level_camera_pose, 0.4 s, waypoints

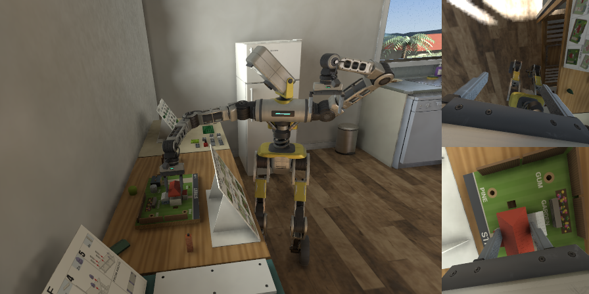R -259 671 1098, 3 97 -26, -99 0 -10, 58. L 442 331 1142, 0 100 0, -97 0 23, 110. Base. Camera 1540, -2 39 92, 100 5 0
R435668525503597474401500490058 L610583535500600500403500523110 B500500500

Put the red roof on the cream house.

R435670525503597474401500488047
